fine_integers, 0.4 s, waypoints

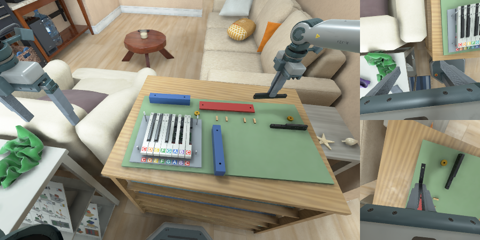R 724 -352 105, 1 0 -100, -99 -13 -1, 10. L 395 399 236, 0 0 -100, 0 -100 0, 128. Base. Camera 132 7 587, 64 6 -77, 9 -100 0
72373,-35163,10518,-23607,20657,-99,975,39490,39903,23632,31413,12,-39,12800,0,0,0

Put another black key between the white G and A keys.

65395,-19839,12461,-28222,13753,241,0,39516,39937,23617,31411,13,-21,12800,1,0,-4
